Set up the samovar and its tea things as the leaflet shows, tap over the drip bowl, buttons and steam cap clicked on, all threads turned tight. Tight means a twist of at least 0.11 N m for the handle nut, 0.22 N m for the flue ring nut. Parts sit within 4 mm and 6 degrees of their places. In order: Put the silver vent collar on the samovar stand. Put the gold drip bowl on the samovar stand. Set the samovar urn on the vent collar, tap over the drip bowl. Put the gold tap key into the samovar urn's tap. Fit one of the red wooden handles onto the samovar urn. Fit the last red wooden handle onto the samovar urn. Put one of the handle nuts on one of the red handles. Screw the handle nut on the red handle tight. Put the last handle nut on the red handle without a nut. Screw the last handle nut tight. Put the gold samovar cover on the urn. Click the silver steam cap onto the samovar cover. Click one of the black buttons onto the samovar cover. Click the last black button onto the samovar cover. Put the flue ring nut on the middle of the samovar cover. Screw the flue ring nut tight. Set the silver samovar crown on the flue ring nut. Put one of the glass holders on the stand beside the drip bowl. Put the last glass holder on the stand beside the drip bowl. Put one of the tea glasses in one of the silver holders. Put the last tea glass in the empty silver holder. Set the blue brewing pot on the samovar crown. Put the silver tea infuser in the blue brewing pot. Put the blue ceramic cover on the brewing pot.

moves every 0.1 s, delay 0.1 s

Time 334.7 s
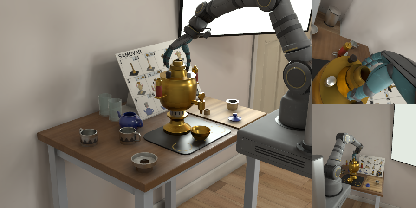C521 R520616664501600501405501470066t512499605i520578605m506579606e589549614

R501500501499439500500
R501500501499446500500
R502500501499465500500
hold
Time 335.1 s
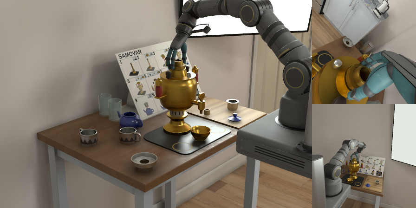C521 R520616665500600501440501420066t512499605i520578605m506579606e582561624

hold
Rt500503500i500497500m500497500
Rt500508500i500491500m500491500
Rt500511500i500489500m500489500
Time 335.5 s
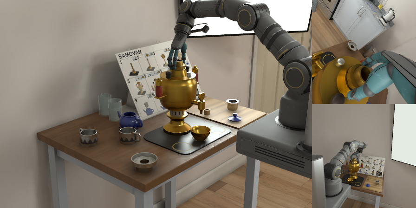C521 R521616664500600500446500416064t513501605i520577605m506577606e580565627

Rt500510500i500489500m500488500
Rt500510500i500502500m500501500
Rt500503500i500499500m500498499
Rt501510499i499495499m500495498
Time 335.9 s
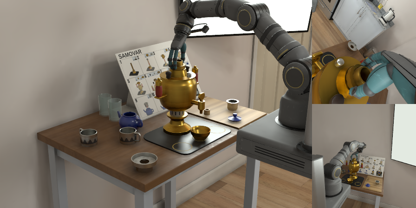C521 R521616664500600500446500416053t512508605i520573606m506573606e580565627

Rt501515498i499489499m500489497
R500500500500506500500
R500499501500526500500t501517498i499489499m500488498
R500499501500547500500
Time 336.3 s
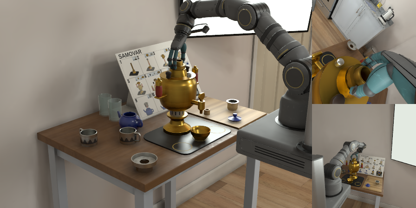C521 R520616664500600500442500419050t513508605i520571605m506571605e581564626

R501499501500559500500t500518498
R501499501500562500500
R501499501500562500500
R501499501500562500500
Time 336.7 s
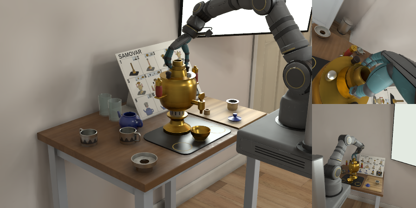C521 R520616664501600500401501488050t513508605i521571605m506571605e590547611

R501499501500559500500
R502499501501556500500
R502500501501553500500
R501499501501551500500
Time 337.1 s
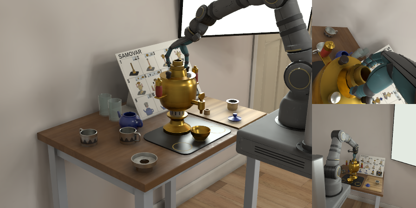C521 R520616664501600499414501550050t513508605i521571605m506571605e594543601

R501500501500552500500e476504469
R501500501500556499500
R501499501501560499500
R501498502502562498500
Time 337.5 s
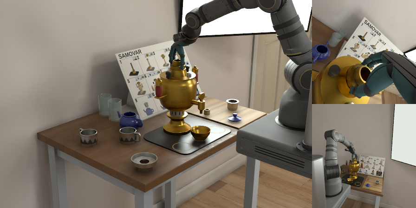C521 R520616664499600498474502596050t513508605i521571605m506571605e583545587

R501498502502563498500
R501498501501563498500
R501498501501563499500
R501498501501562500500
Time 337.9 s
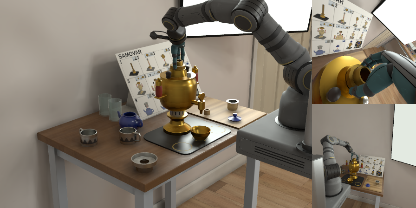C521 R520616664500600499542501591050t513507605i521570605m506570605e569555584

R501499500500552500500
R501499500500531499500
hold
hold
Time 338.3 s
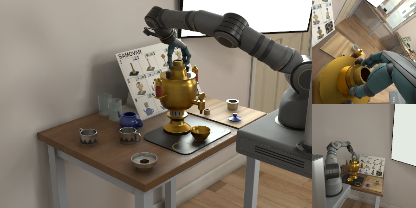C521 R520616665500600500584500554050t512507605i521570605m506570605e558570594

hold
Rt501515499i499493500m499492499
Rt500506500i500497500m500497500
Rt500499500i500501500m500501500
Rt500499500i500501500
Rt500498500i500502500m500502500
R501499500t500498500i500502500m500502500
Rt500495500i500506500m500505500
Rt500495500i499506500m500506500
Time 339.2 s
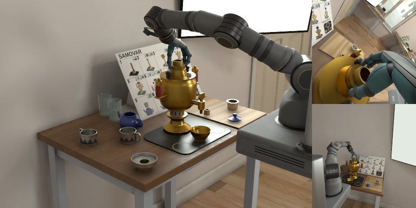C521 R520616664500600500584500553055t513505605i521573605m506573606e557571595

hold
hold
hold
R501500501500494501500
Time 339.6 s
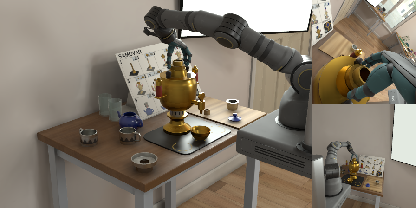C521 R520616664500600500584500553066t512500605i520578605m506578606e557571595

R501500501500486501500
R501500501500470500500
R501499501500454500500
R501499500500444500500
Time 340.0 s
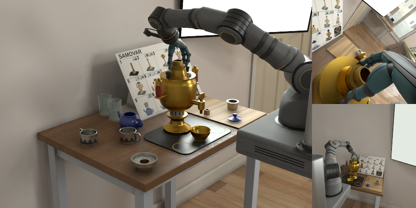C521 R520616665500600500563500578066t512499605i520578605m506579606e562563587

R501499499500440500500
R501501500500439500500
R500501500500439500500
R500501500500441501500
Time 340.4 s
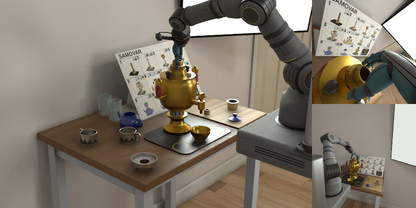C521 R520616664500600499501501600066t512499605i520578605m506579606e574551584

R500500500500442501500
R501498501500445501500
R501497502500447501500
R501497502500448501500
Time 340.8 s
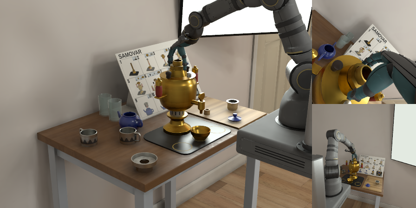C521 R520617664501600499434501575066t512499605i520578605m506579606e590542593

R500498502500446501500
R499498502499443501500
R499498501499441502500
R499498501498440502500e484523539
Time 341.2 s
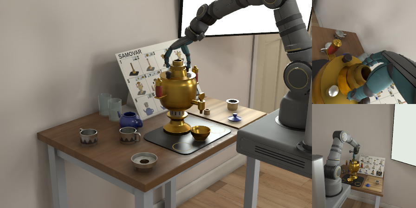C521 R521616664502600501401502516066t512499605i520578605m506579606e593543604

R500499501498439501500
R500500501499439501500
R501500501499439500500
R501500501499448500500
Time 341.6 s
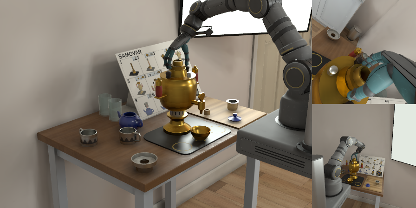C521 R520616664500600501418501443066t512499605i520578605m506579606e587553618

R501500501498468500500
R502500501499487500500
R502500500499497500500
Rt500504500i500495500m500496500
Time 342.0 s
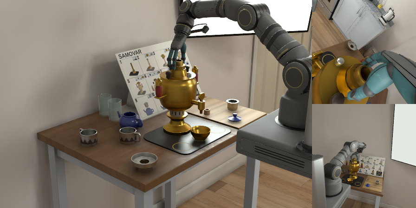C521 R520616665500600500445500416066t512499605i520578605m506579606e581565627

Rt500509500i500489500m500490500
Rt500511500i500488500m500488500
Rt500511500m500488500
R501499501t500499500i500499500m500499499
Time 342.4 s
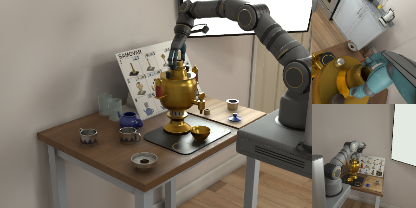C521 R520616664500600500446500416053t512507605i520572605m506572606e581565627

Rt500507500i499497500m500497499
Rt501514499i499493500m499494498
Rt501518498i499491499m499491498
R501499501500508500500i499490499
R500499501500528500500t501517498i499489499m500489498
R500499501500548500500
R501499501500560500500
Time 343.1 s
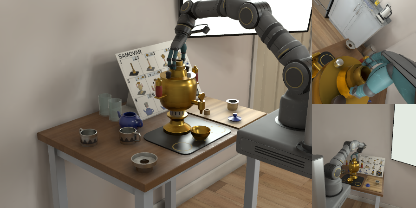C521 R520616664500600500430500429051t513508605i520571605m506571605e585557622

R501499501500563500500
R501499501501563500500
R501499501501561500500
R502499501501558500500
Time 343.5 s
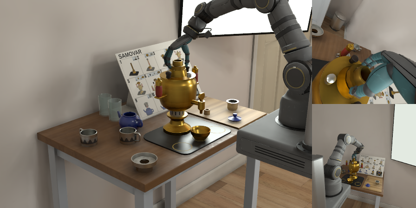C521 R520616664500600500400500500051t513508605i520571605m506571605e593545607

R502499501500555500500
R502499501500552500500
R501499500500550500500e486499471
R501500500500550500500
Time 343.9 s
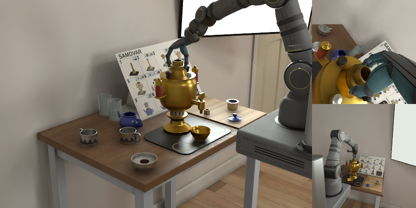C521 R520616664500600499419501558051t513508605i520571605m506571605e594542599

R501499500501553499500
R501499501501558498500
R501498501502561498500
R501498501501563498500
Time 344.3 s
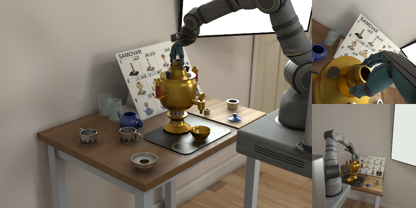C521 R520616664499600498482502598051t513508605i520571605m506571605e579547586

R501498501501563499500
R501498501501562499500
R501498501501562500500
R501498500500554500500i500492499m499492498
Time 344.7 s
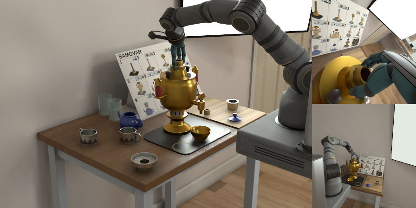C521 R520616664500600500549500587050t511507604i520570605m506570605e565559586

R500499501499534500500
Rt509518499m499492499
hold
R501499501t513518499i497492500
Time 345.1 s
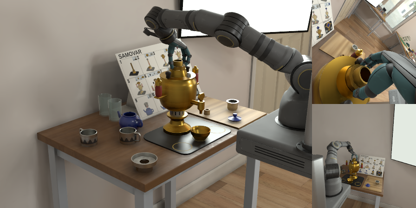C521 R520616664500600500584500554049t505508604i522569605m505570605e558570595

hold
Rt514518499i497491500
R500499501500501500500t508511500i498494500m500495500
Rt500502500i500499500m500499500
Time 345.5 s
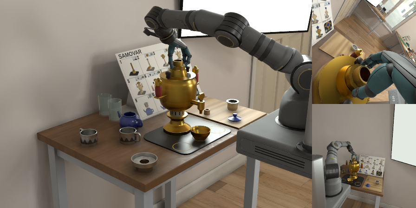C521 R520616664500600500584500554049t507508604i521570605m505570605e558570595

Rt498499500i501500500m500501500
Rt499499500i501501500m500502500
Rt500498500i500502500m500502500
Rt500498500i500503500m500503500
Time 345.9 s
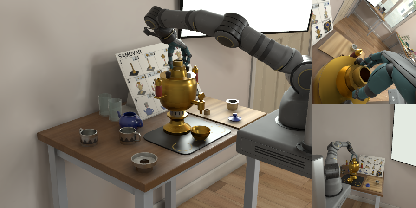C521 R520616664500600500585500553054t505505604i522572606m505572606e558570596

R501500501t503493500i499508500m500506500
Rt505495500i499506500m500506500
Rt506496501
Ri499501500
R500494501t503500500
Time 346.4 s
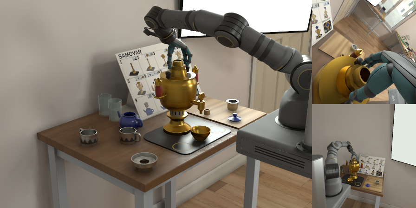C521 R520616664500600500585500553065t509500604i521578606m505578606e558570596

R500481501
R502467498500497500500t501502500i499496500m500496500
R506459490500491500500t501507500i500491500m500490500
R508464477500484501500t501512500i500489500m500488500
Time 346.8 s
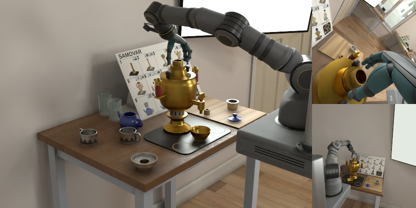C521 R520608664500600500584500555063t512501605i520577606m505577606e560567595

R509483460500480501500i500490500m500489500
R507505448499479500500t500509500i500496500m500495500
R503522444499479499500t500503500i500496500m500497500e531474453
R498531445499480499500t500503500
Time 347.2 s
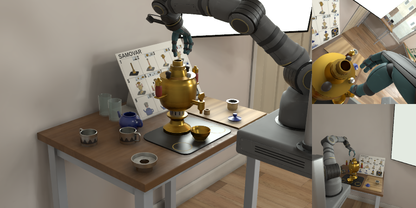C521 R523603652499600500570501571042t513512605i520566606m505565606e568556582

R494536447499481500500i500497499m500497499
R492539449499482500500t499500500i500499500m500499500
R490541451499482500500t500501500
R487542453499482500500
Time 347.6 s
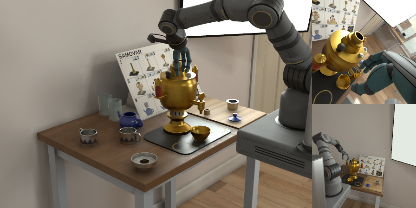C521 R521615631499600499550501587037t513514605i520564605m505563605e577551569

R485542454499482500500
R483542455499482500500
R482543456499482501500
R481544457499482501500
